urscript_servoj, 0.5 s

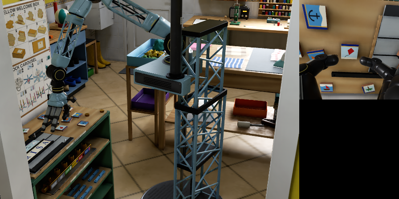R joints -28 54 21 106 -38 26 -31, 511 453 56, 0 3 -100, -29 96 3, 49, tips 0 -37 158, 30 124 157, 0 35 161, -30 118 163. Torso joints 687. Base. Camera -978 1643 978, 55 -74 -40, -80 -59 -1
servoj([-0.4914, 0.9449, 0.3670, 1.8472, -0.6597, 0.4544, -0.5496])
rq_move(173)
set_thumb([0.000, -0.037, 0.158])
set_index([0.030, 0.124, 0.157])
set_middle([0.000, 0.035, 0.161])
set_ring([-0.030, 0.118, 0.163])
set_torso([0.687])
set_base([0.000, 0.000, 0.0000])

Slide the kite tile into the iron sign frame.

servoj([-0.5118, 0.9774, 0.3429, 1.8329, -0.6675, 0.4304, -0.5310])
rq_move(174)
set_middle([0.000, 0.035, 0.160])
set_ring([-0.030, 0.124, 0.156])
set_base([0.000, 0.000, -0.0001])
